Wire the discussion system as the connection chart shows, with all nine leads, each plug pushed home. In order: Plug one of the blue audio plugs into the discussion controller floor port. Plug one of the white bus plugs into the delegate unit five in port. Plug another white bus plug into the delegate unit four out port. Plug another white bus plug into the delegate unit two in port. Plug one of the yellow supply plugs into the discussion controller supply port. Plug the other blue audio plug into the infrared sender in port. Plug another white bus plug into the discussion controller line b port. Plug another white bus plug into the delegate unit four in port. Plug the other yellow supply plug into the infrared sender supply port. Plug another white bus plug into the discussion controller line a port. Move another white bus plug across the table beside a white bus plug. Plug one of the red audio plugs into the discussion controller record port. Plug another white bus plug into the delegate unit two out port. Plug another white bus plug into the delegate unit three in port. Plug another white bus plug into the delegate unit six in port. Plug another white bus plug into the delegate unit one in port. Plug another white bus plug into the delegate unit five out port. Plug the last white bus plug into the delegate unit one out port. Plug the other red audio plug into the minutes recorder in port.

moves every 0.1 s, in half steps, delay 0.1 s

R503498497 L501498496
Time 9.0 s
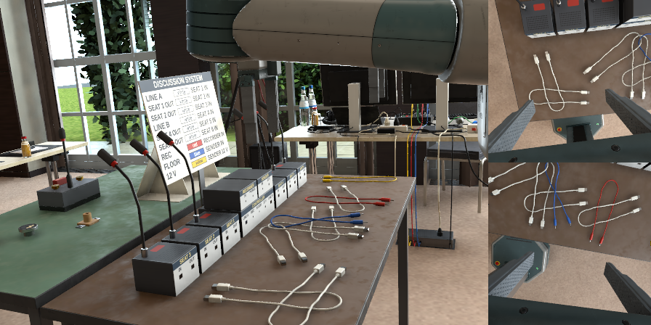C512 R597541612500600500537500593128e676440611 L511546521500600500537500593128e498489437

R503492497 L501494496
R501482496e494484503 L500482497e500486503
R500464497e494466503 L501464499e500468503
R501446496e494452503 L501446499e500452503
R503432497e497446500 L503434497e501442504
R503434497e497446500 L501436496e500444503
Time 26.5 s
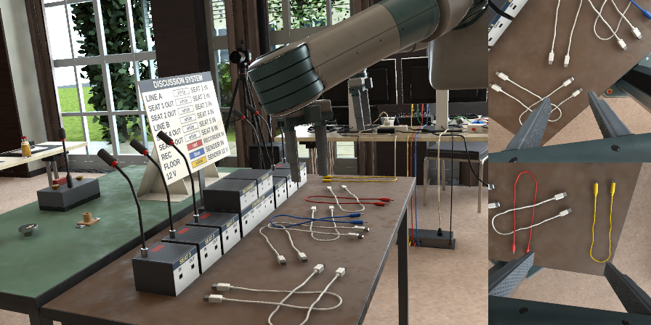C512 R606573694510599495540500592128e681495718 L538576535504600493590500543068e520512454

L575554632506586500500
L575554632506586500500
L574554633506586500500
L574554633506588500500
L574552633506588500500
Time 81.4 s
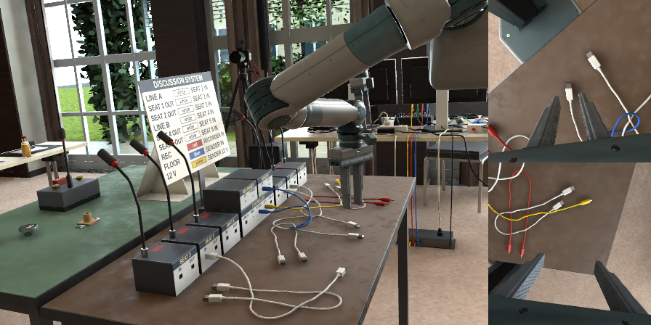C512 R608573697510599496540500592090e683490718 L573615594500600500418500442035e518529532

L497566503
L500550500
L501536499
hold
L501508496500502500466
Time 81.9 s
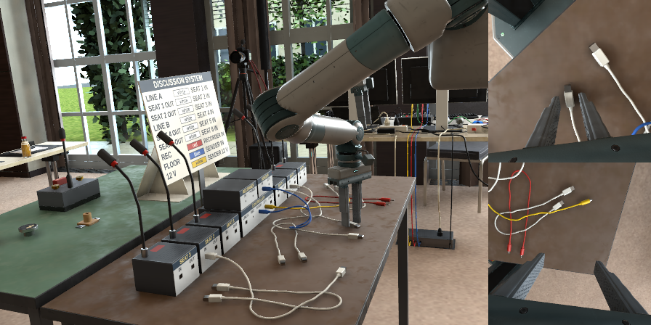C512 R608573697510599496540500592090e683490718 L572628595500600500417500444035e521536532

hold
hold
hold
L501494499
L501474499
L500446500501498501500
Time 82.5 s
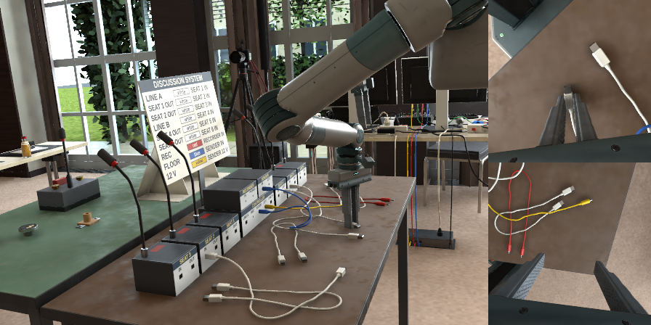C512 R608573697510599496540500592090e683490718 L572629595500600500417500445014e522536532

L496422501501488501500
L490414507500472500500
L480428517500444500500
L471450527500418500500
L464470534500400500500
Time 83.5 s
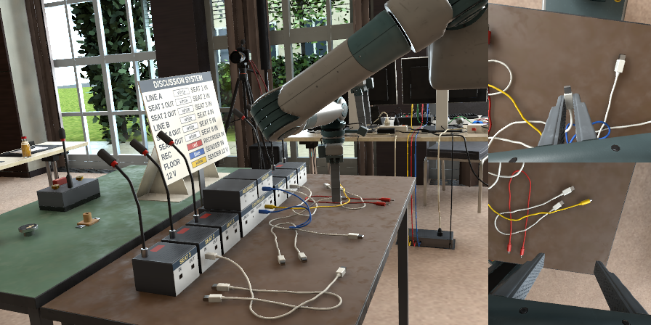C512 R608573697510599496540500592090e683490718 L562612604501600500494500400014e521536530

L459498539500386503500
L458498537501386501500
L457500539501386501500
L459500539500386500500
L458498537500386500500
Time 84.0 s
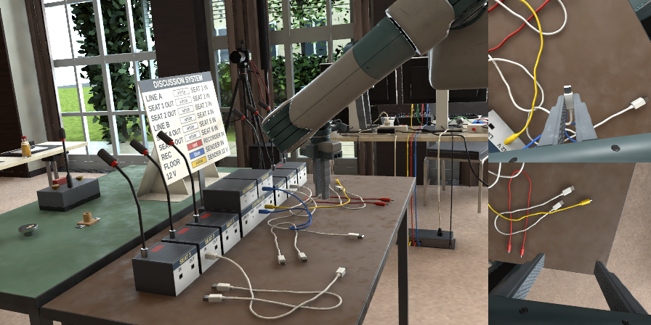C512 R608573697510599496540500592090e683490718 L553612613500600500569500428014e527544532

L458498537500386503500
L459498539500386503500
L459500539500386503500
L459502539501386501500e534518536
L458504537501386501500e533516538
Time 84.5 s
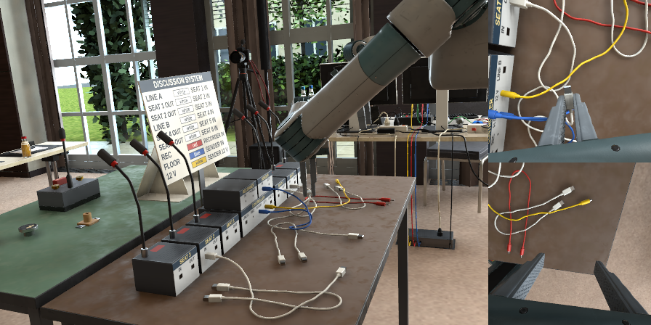C512 R608573697510599496540500592090e683490718 L545612622500600500600500503014e535550538

L458508537501386501500e536514541
L458512537501386501500e539514543
L459516536501394501500
L459522533501408501500
L457532530500434503500
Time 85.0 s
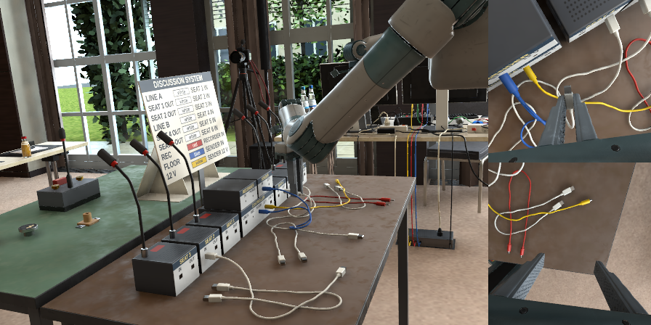C512 R608573697510599496540500592090e683490718 L536614630501600500566500575014e542553546

L452540526500462503500
L455536520501482501500
L459526516501494501500
L473512510
hold
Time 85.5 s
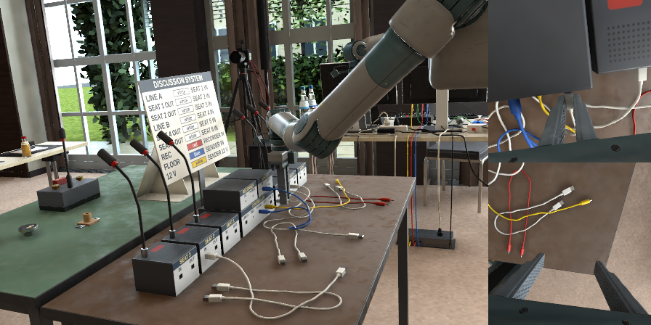C512 R608573697510599496540500592090e683490718 L526621636501600499540500592014e545552553

hold
hold
hold
L499498499
L494498500
L490498502
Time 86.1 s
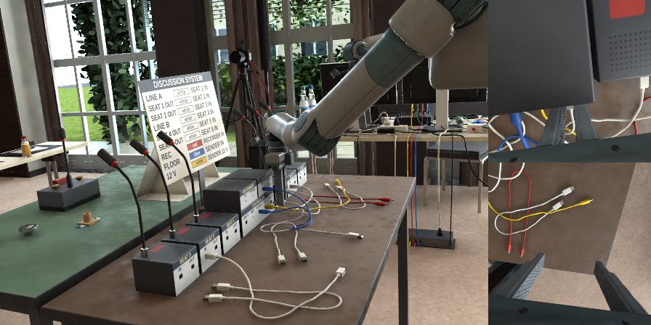C512 R608573697510599496540500592090e683490718 L525622637500600500540500592014e545551554

L489498503
L487496504
L487496504
L486496506
L485496507
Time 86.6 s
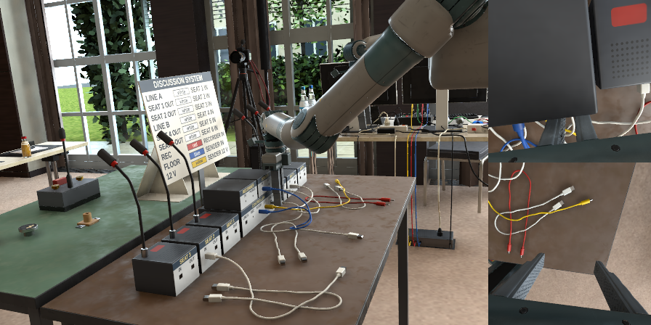C512 R608573697510599496540500592090e683490718 L522622637501600499540501592014e545549556

L480496509
L475498512
L501502499500500500500
L510500496503500500500
hold
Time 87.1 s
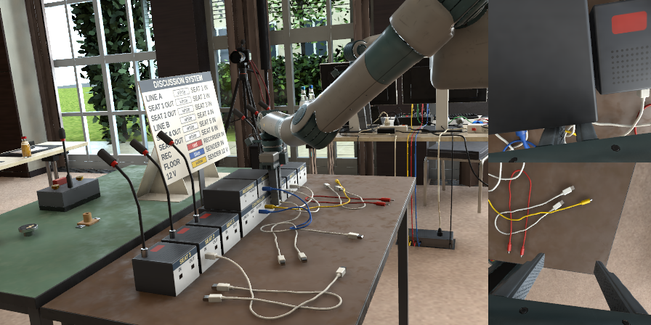C512 R608573697510599496540500592090e683490718 L521622638501600498540501592014e545547558

hold
hold
hold
L506500497
L504500499500502500500
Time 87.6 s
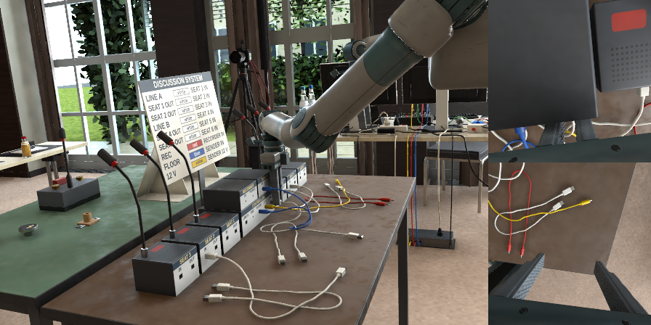C512 R608573697510599496540500592090e683490718 L521622638500600499539500592014e545549556

L501500499501502501500
L497500503
L493500504
L489498506
L485500507
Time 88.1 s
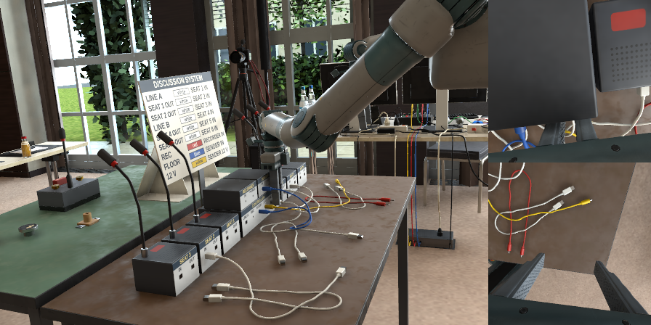C512 R608573697510599496540500592090e683490718 L521622638500600499540501592014e545548557

L482500507
L479500510
L476500510
L480500509
L479500510
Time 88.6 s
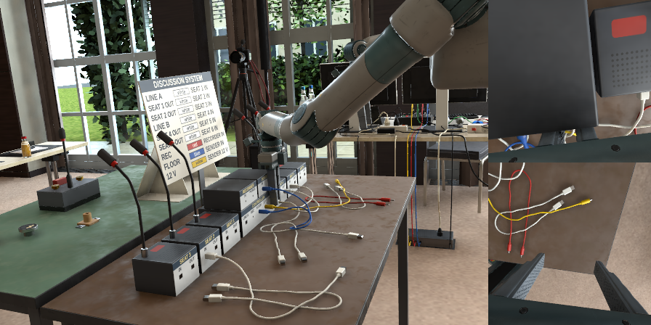C512 R609573697510599496540500592090e683490718 L520622639501600498540501592014e545546559

hold
hold
L497502500500500500500
L497500500503500503500
hold
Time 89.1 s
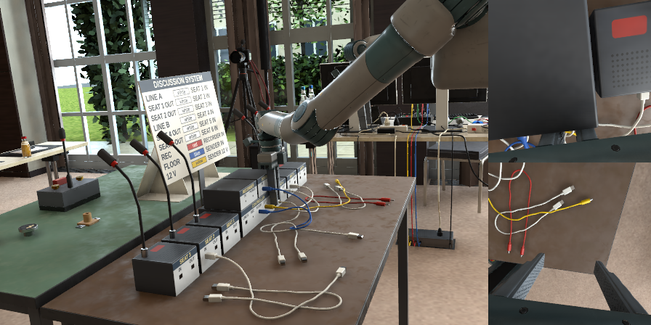C512 R608573697510599496540500592090e682491718 L520621639502600498540501592014e545546560

hold
hold
L496500501
hold
L496500501503500503500
L496500501503500503512
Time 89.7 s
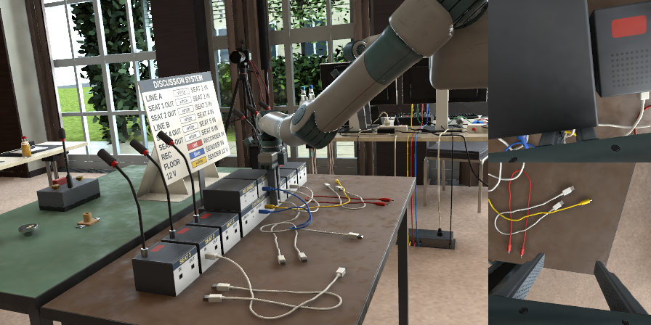C512 R608573697510599496540500592090e683490718 L520622639501600499540501592014e545547559

hold
hold
L504480496
L510452493500502500508
L522424480500520500500
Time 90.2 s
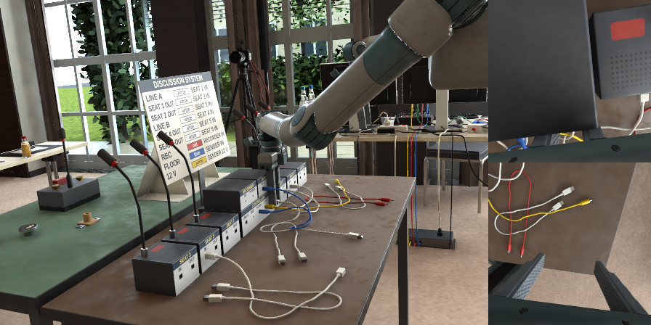C512 R608573697510599496540500592090e683490718 L519621639500600500540500592026e544547558

L536406460500546500500
L549408439500576500500
L557420422500598500500e450496423
L563442413499612499500e448492419
L565464410499618499500
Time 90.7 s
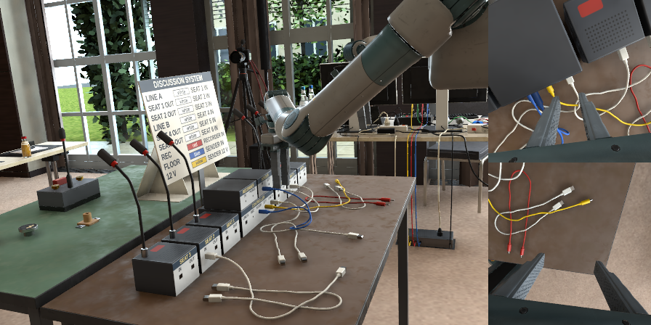C512 R608573697510599496540500592090e683490718 L526604631499600501570500572034e538548547

L567482409499622499500
L567492409499622499500
L568496407497622497500
L568498407497622497500
L568500407497622497500
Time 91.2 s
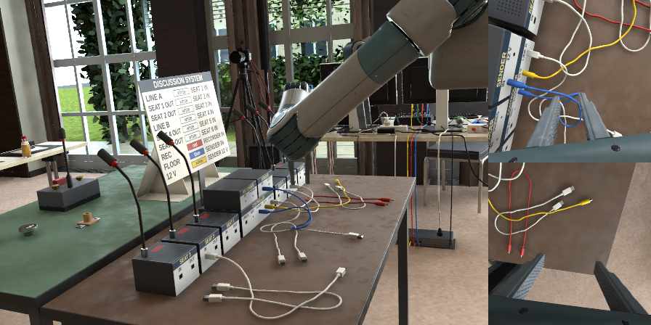C512 R608573697510599496540500592090e683490718 L540600613499600501600501494034e529547529

L567500409500622497500
L567502409500622497500
L567502409500622497500
L567508409497622497500
L567516409497622497534
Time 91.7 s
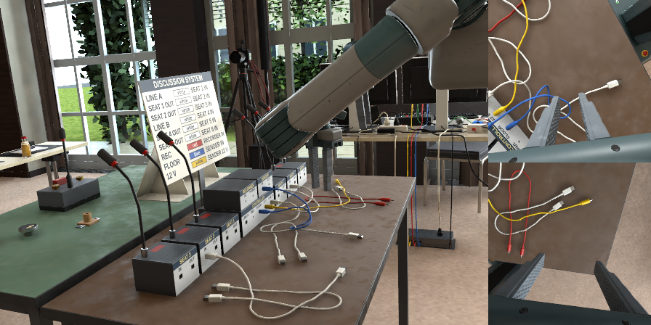C512 R608573697510599496540500592090e683490718 L553600595500600501559501419034e522542515

L565530410499622499500
L564540412499618499500
L557544422499604499500
L546538436499584499500
L532526456499556499500
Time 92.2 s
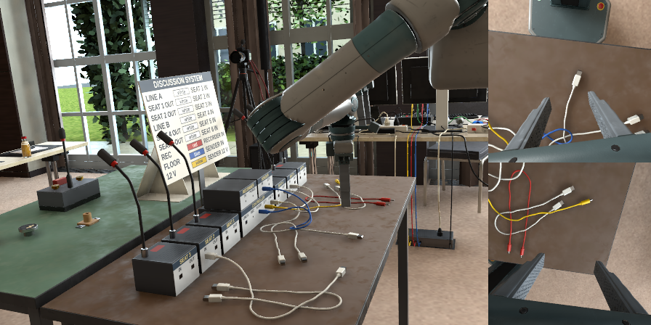C512 R608573697510599496540500592090e683490718 L566606577501600499477500403068e518537507

L518514476
hold
hold
hold
L497520500501512499466
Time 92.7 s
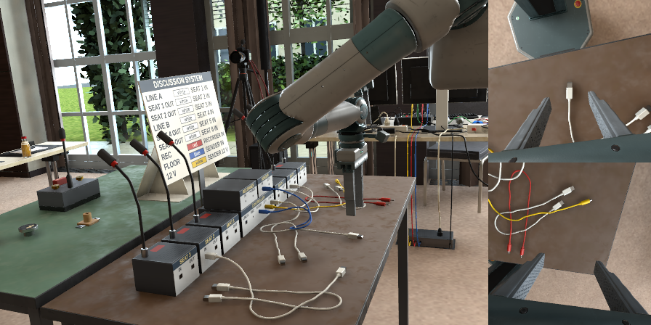C512 R608573697510599496540500592090e683490718 L570610572501600498454499411068e518537506

L492540503503522500500
L489564506503524500500
L490578504501522501500
L494576503501514501500
L497564500
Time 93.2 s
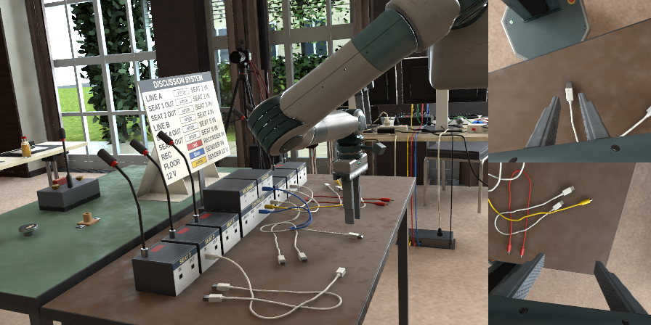C512 R608573697510599496540500592090e683490718 L569619573501600499444500417034e519538505

L499548499
L500534497
L500520497
L501508499501500501466
L501502499
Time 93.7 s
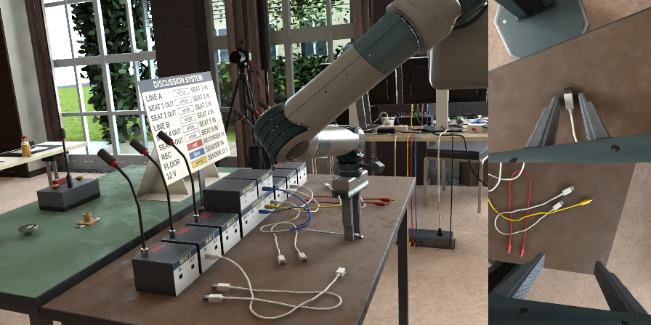C512 R608573697510599496540500592090e683490718 L568629573501600499441500419034e522542505

hold
hold
R499502499500502500478 L500496497
R489518509501518501500 L500474497
R473538522503536503500 L501448499501498499500
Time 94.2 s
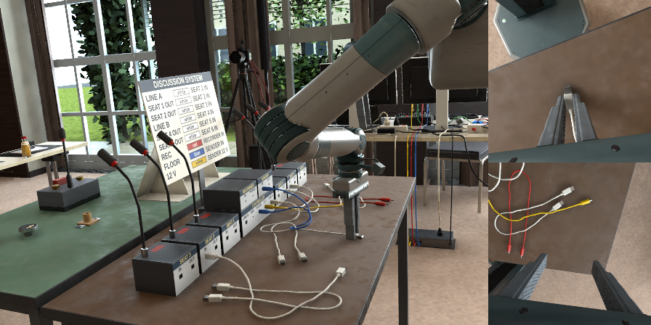C512 R608574697510599496540500591069e683490718 L568629573500600500441500419014e522542505

R455566537503562506500 L503422508500488500500
R441588549504580507500 L506414520500474500500
R431602559507592507500 L512426542499446499500
R427608563509598506500 L516448563499420499500
R429608564509598506500 L519466578500400500500
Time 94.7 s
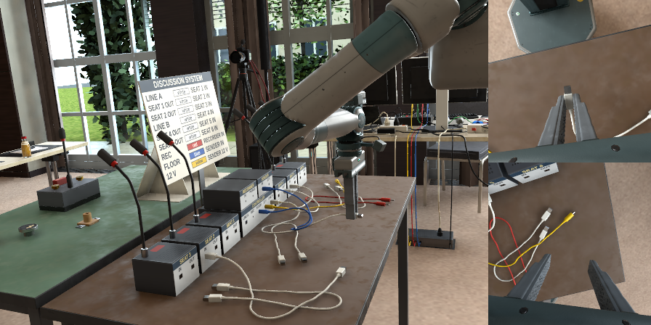C512 R597590706504600495579500561068e677498719 L569615578501600500458500409014e520539508

R433602560510594504500 L521474585500390500500
R445584550510578504500 L521476587501386501500
R458562537509560503500 L522476589501384501500
R476536521506538503500 L521478587501384501500e550536580
L517478586500384500500e532510587
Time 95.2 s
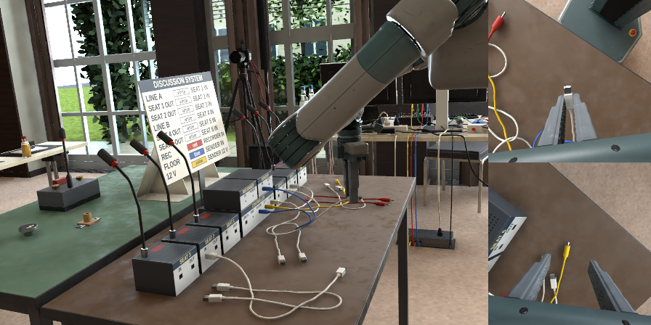C512 R585608718501600499600499508068e666512717 L573610596501600500536500407014e529550521

L504484588500386500500e522496583
L488490589500386500500e518488576
L469498589500386500500e518490568
R500498497 L449504590501384501500e525498558
R500498497 L433510588501384501500
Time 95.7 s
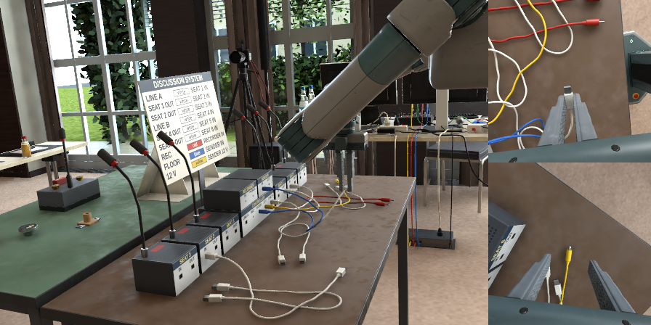C512 R584610719500600500600500502068e665514716 L571608615501600500593499464014e535551537

L422514589501384501500
L416518589501386501500
L413520589501386504500
L412520590501386504500
L412522587501386504500
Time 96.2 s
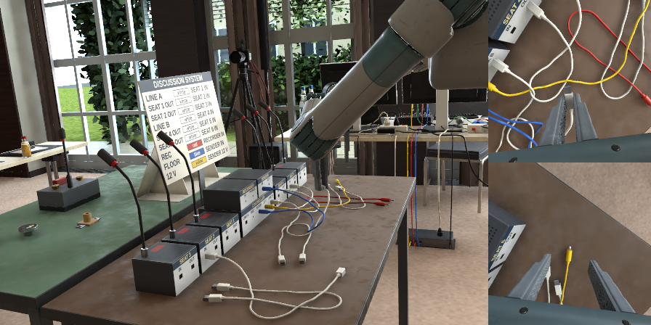C512 R584610719500600500600500502068e665514716 L555611635501600499589500546014e543552549

L417524579503398503500
L424528569503414503500
L433534552503440503500
L441540537503466503500
L449534526
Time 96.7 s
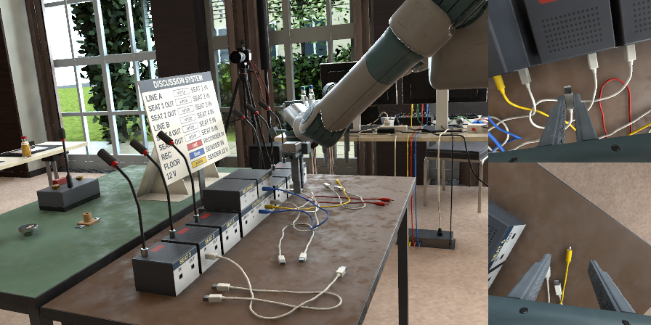C512 R584610719500600500600500502068e665514716 L539617650501600499544500590014e551548565

L458524517
L472512509501498501500
hold
hold
hold
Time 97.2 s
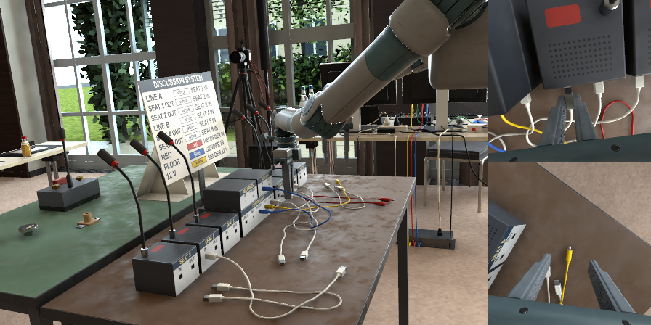C512 R584610719500600500600500502068e665514716 L532622653500600500541500591014e553543571

L500498497
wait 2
Le493486507
Le485478507
Le477474506
Le477472506
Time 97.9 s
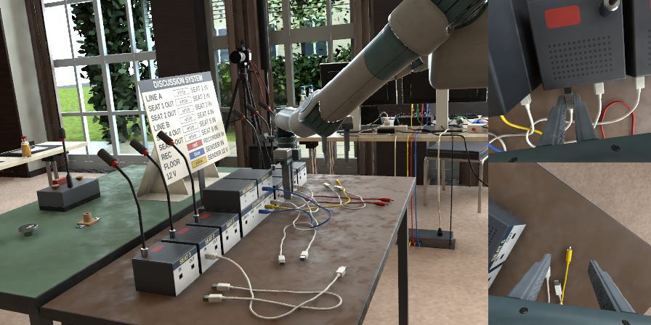C512 R584610719500600500600500502068e665514716 L532622654499600500541500591014e552542571

Le476470507
L501496499e480470509
L496496499500500500500e487472513
L492496500e496476516
L489496503e502480518
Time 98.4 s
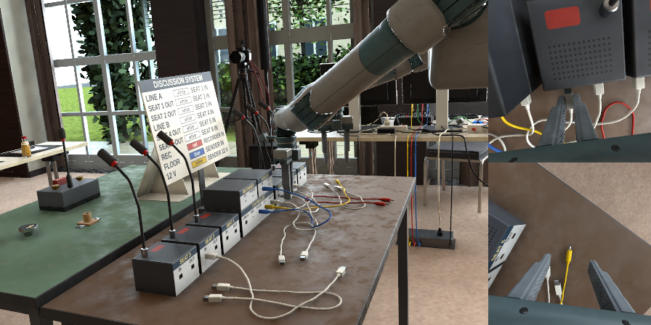C512 R584610719500600500600500502068e665514716 L531622654499600500541500591014e547537571

L489496503
L487496504
L487496504
L483496506
L479496507
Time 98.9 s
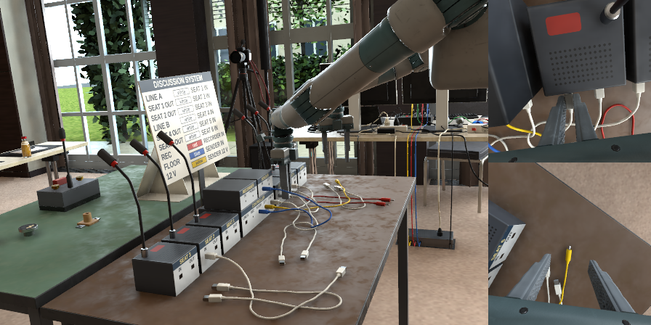C512 R585609718500600500600500502068e665514716 L530622654501600499541501591014e547534574

L475496509
L469498512
L499500499500500500500
hold
hold
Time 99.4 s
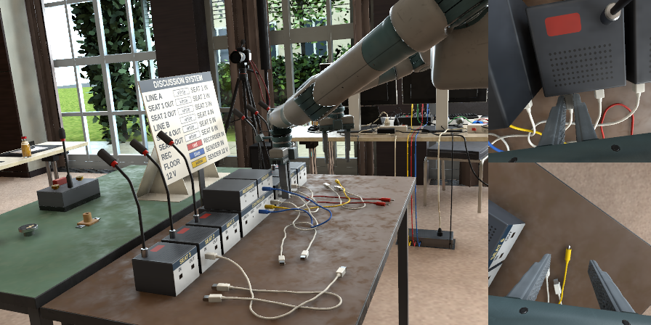C512 R585610718500600500600500502068e664514716 L530622654503600498541501591014e549532577

hold
hold
hold
L503496494504498507500
L510494490506498508500
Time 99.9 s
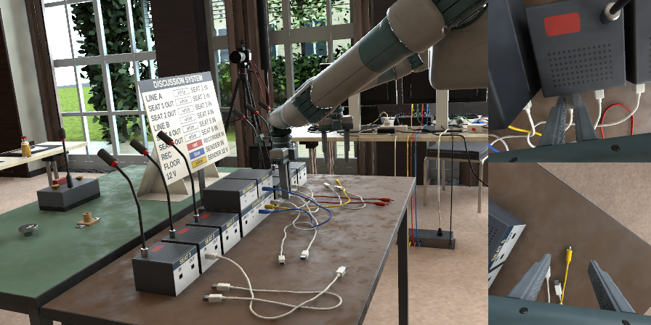C512 R584610719500600500600500502068e664514716 L530622654503600498541501591014e548533575

L511494489506498508500
hold
hold
hold
hold
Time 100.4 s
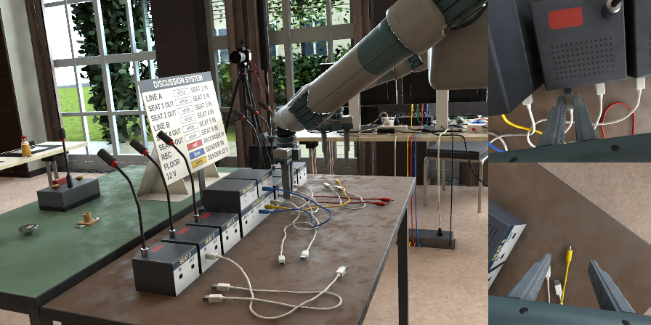C512 R584610718500600500600500502068e665514716 L531622653499600501540500592014e545536570

hold
hold
hold
hold
L503496497
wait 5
L500498497
L496496499
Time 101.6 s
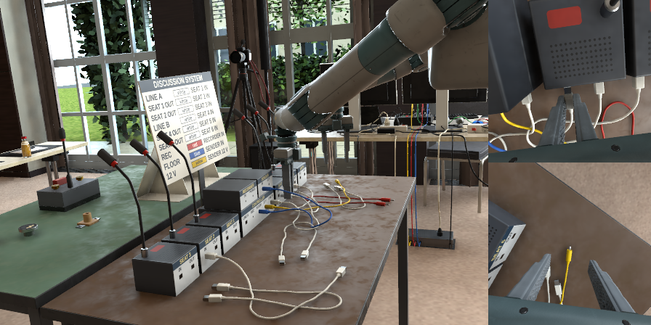C512 R584610719500600500600500502068e665514716 L532622653499600501540500592014e545537570

L492496500
L489496503
L486496503
L486496503
L486496503
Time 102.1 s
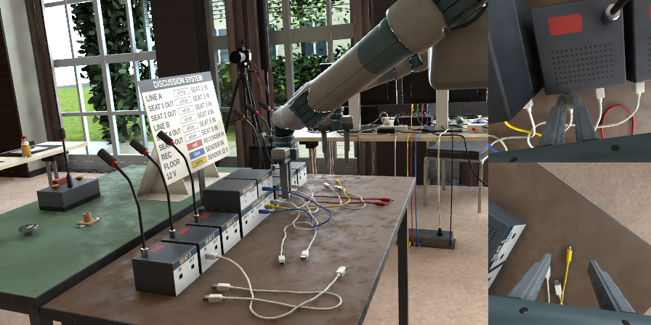C512 R584610719500600500600500502068e665514716 L530622654499600500540500592014e546535571

L486496503
L484496504
L484496504
L480496506
L480496506
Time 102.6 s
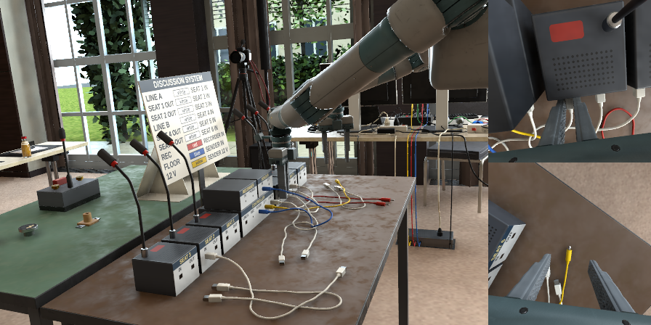C512 R584610718500600500600500502068e665514716 L528622655500600500540500592014e547534574

L480496506
hold
hold
hold
R500518492500498500466
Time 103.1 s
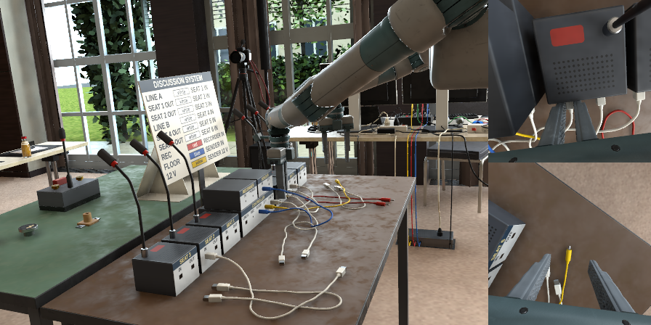C512 R584610718500600500600500502068e664514716 L527622655500600499540500592014e548532576

R498540484500496500500
R500564480
R500576483500496500500
R500576489
R500564494
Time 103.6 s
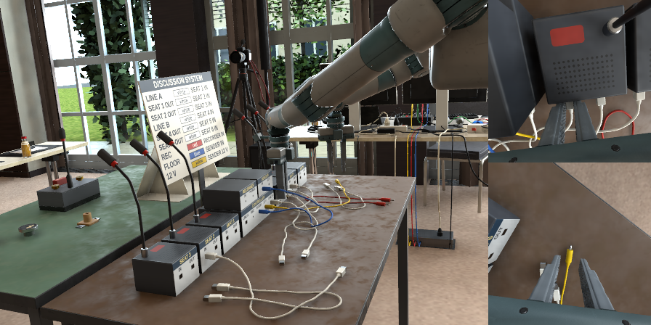C512 R584620716500600500600500505034e663519714 L527622655500600499540500592014e548532576

R501548496
R500534497
L493496501
R499508499501500501466 L499496499504502504512
hold
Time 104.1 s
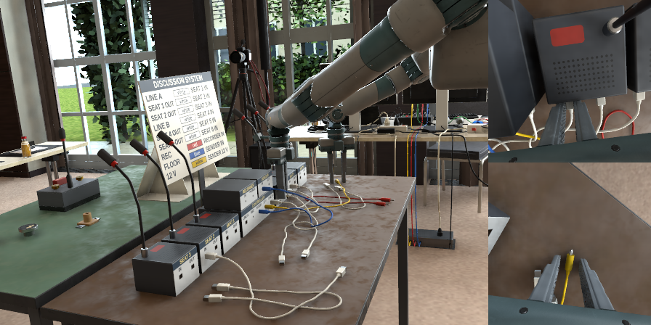C512 R584629716500600500600500505032e660524712 L527622655500600500540500592015e548533576

L503498494501500501500
hold
R503498497 L506494494
L508470494
R503494497 L510440490500500500508e469486481
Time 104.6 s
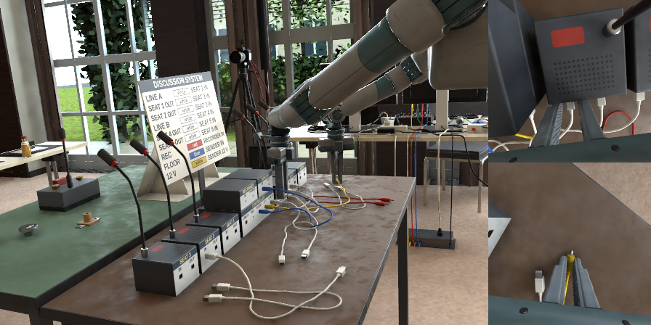C512 R584629716500600500600500505012e661524712 L527621655499600501540500592026e546534574

R503474497 L510408476e449482461
R500448497 L509386459e436478448
R497422494500498500500 L506370442e430474437
R493412485500494500500 L502360429e429468436
R478420459500486500500 L499356424
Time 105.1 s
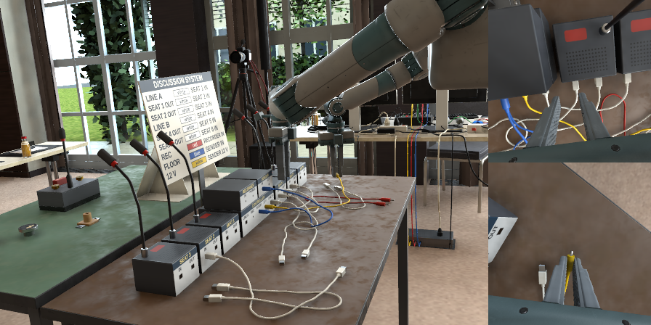C512 R584621715500600500600500506012e662521714 L528601649498600501540500592034e535531564

R461436431500476500500 L499358421499500496500
R444458403500464497500 L497366408e430442434
R429474386500458497500 L497380394e418416420
R424482375500454500500 L496408370496500496500e413406398
R422484371500454500500e405538477 L498440353e425426379
